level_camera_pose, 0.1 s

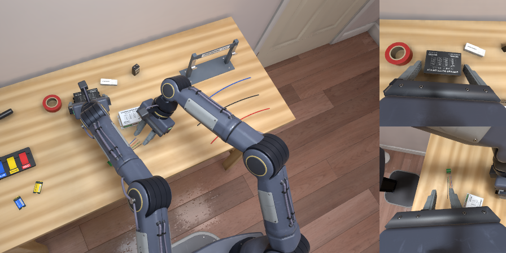R 27 1045 399, -37 86 -36, -69 0 72, 31. L -169 1149 562, -23 76 61, 94 0 35, 107. Camera 1956, 16 91 39, 99 -17 0
R507761350463586464431500572031 L458787391477576561594500535107

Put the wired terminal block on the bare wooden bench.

L459784389
